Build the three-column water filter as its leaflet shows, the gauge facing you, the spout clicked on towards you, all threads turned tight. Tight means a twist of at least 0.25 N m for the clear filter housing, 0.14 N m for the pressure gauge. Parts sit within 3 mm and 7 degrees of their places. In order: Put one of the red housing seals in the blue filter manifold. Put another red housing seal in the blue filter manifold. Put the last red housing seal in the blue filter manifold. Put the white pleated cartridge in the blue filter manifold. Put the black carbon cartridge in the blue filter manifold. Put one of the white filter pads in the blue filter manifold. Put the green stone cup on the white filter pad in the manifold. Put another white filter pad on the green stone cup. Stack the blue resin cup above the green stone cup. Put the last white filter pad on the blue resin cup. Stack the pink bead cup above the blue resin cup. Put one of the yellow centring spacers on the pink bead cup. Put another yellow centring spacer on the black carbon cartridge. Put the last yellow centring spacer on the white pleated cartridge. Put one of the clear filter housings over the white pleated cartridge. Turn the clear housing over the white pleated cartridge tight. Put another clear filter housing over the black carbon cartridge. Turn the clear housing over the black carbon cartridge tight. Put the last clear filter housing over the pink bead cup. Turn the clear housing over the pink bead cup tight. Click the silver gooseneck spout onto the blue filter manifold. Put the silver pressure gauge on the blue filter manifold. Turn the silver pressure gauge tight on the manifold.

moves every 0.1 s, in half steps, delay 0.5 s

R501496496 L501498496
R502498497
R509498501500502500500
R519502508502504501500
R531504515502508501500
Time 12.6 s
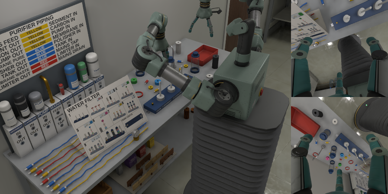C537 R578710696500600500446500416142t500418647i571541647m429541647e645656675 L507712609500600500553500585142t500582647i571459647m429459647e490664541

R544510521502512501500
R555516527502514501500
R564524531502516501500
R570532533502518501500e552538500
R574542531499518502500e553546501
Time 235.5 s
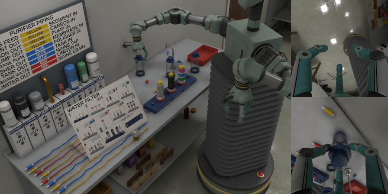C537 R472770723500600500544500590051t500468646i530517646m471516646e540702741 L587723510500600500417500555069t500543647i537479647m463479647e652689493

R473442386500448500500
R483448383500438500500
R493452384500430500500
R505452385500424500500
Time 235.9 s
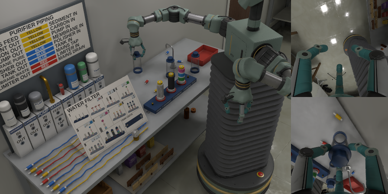C537 R467757712500600500531500595051t500468646i530517646m471516646e535695733 L588723510499600500417500555069t500543647i537479647m463479647e652689494

R515454388500420500500m527486488
R526454395500420502500
R539456402500420500500
R551456407500420500500
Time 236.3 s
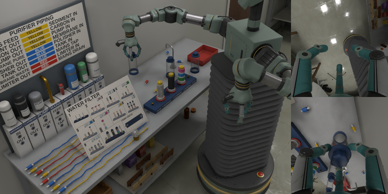C537 R463748691501600500495500600051t500468646i530517646m471516646e529689717 L587723510500600500417500555069t500543647i537479647m463479647e652689493

R564456409500418500500
R576456414500420500500
R587456419498424500500
R597458426498432498500
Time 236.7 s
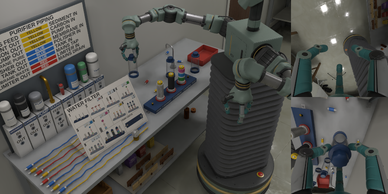C537 R467740670500600501447499585051t500468646i530517646m471517646e527683707 L588723510499600500417500555069t500543647i537479647m463479647e652689493

R604462432500440498500
R605470442500450498500
R602480450500460500500
R585492464498470500500
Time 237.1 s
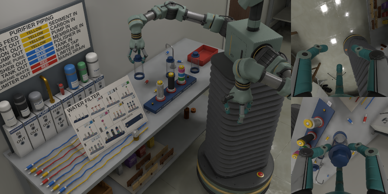C537 R479732654499600501412499548051t500468646i530517646m471517646e529676705 L588723510499600500417499555069t500543647i537479647m463479647e652689493

R560504478500482498500
R535510491500492498500
R516506498500498498500
Ri473483487m527487487
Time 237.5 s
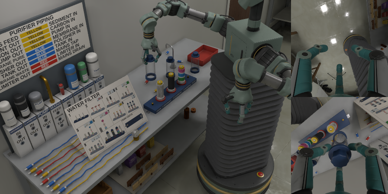C537 R496727643500600501402499519051t500468646i530517646m471517646e530672705 L588723510499600500417499555069t500543647i537479647m463479647e652689493

hold
hold
hold
hold
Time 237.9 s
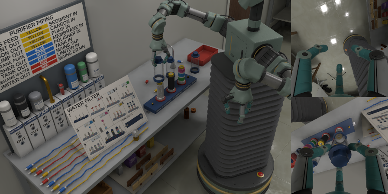C537 R506728639499600501400499508051t500468646i530517646m471517646e531671705 L588723510499600500417499555069t500543647i537479647m463479647e652689493

hold
hold
hold
R500498504
R501500506
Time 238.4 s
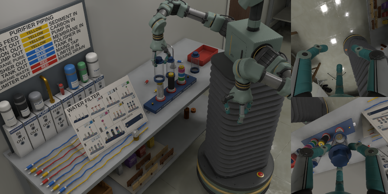C537 R506728639500600501400500508051t500468646i530516646m471517646e531671705 L588723510499600500417499555069t500543647i537479647m463479647e652689494

hold
R502498504
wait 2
R502508504498500498500
R502522504
R503536506i472485487m526486488
